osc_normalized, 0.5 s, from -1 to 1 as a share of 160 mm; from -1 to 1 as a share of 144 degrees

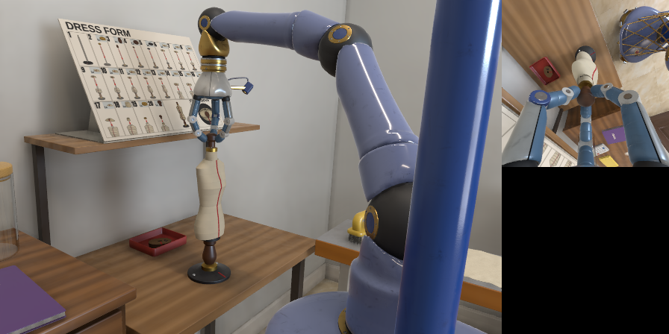R 587 -8 353, 0 1 -100, -75 66 0, 21, tips 0 -18 145, 16 8 145, -16 11 145. Base. Camera -236 502 492, 78 -59 -21, -60 -80 4

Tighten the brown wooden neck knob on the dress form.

[-0.001, 0.005, -0.001, 0.002, 0.004, -0.404, 0.92, 0.000, 0.048, -0.035, -0.055, -0.027, -0.063, 0.048, -0.037, -0.059, 0.000, 0.000, 0.000]
